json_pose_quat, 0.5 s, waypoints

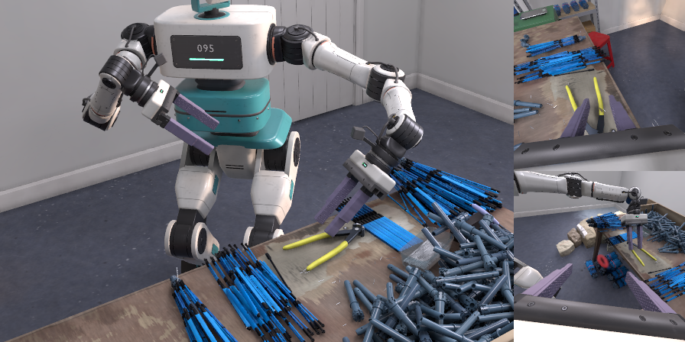R 484 109 175, -17 75 -64, 98 21 -1, 128. L 614 405 39, 38 -60 -71, -85 -53 -1, 46. Camera 1840 600 816, -86 -24 -46, -24 97 -6
{"right": {"position": [0.484, 0.109, 0.175], "rotation": [0.331, -0.572, -0.703, -0.263], "gripper": 0.128}, "left": {"position": [0.614, 0.405, 0.039], "rotation": [0.182, 0.809, -0.448, 0.336], "gripper": 0.046}}

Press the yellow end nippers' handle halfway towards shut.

{"left": {"position": [0.596, 0.432, 0.117], "rotation": [0.181, 0.810, -0.447, 0.333], "gripper": 0.127}}
